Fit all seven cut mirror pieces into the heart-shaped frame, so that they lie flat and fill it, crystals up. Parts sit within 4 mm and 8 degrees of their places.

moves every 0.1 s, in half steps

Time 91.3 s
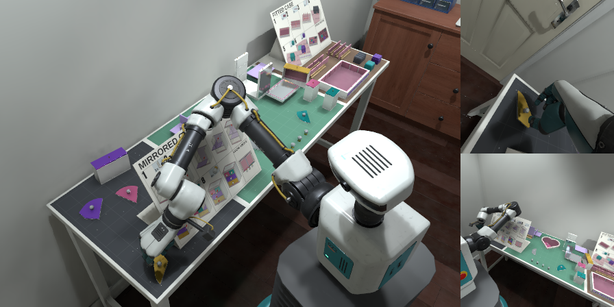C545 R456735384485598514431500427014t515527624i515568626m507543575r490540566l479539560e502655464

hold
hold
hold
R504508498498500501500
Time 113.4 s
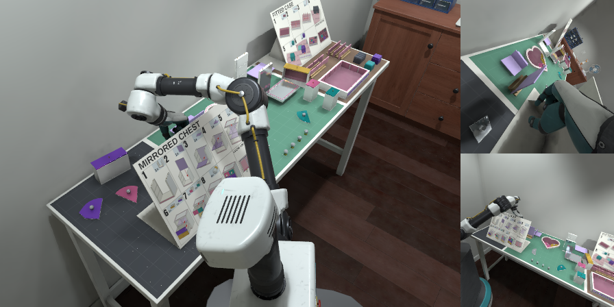C545 R461710477520597489549500587014t515527624i515567625m506543574r490541566l479539560e515643444

R480520483500492500500
R466536477500488500500
R456548477500486500500
R451562477500480500500
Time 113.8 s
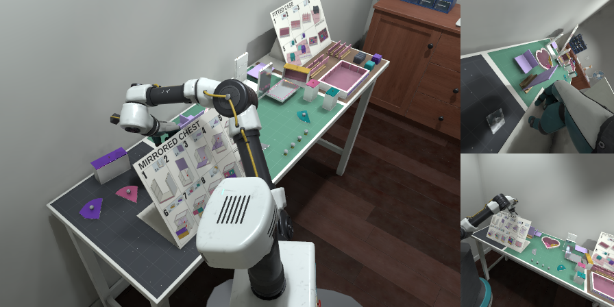C545 R454717474521597490542500591014t515527624i515567625m506543574r490541566l479539560e507642441

R452568479500476500500
R461566480500476500500
R473556481500480500500
R485542485501486502500
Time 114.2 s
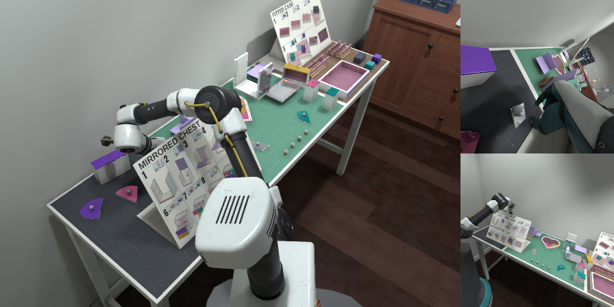C545 R445732470524597494526500597014t515527624i515567625m506543574r490541566l479539560e496644438

R493528490501490502500
R498514494
hold
R501496497
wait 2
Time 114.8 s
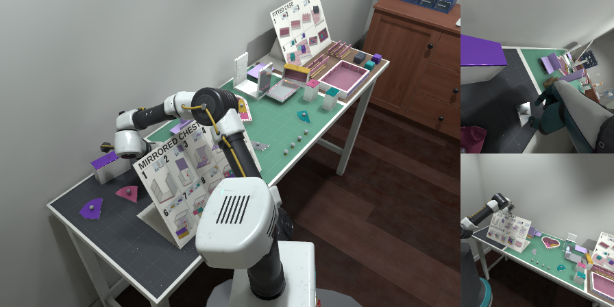C545 R444735469523597495523500597014t515527624i515567625m506543574r490541566l479539560e494645437

R502506495t500502500i500499500
R504516494t501507499i501494499m500500498r500500499l500500498
R502522495t500502500i500498500m499500500r500500501l500500499
R501522497t501507498i501493498m500500499r500500499l500500499
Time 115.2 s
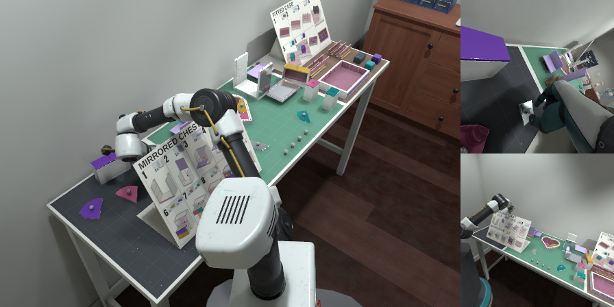C545 R445738469524597495523500597009t515531624i515564625m506543573r490540565l479539559e493646438

R501518497t500500501i500500501m500500501r500500501l500500501
R501512497t501505499i501495499m500500499r500500499l501500499
R501504497t500498501i500502501m500500501r500500501l501500501
Rt499496501i499502501
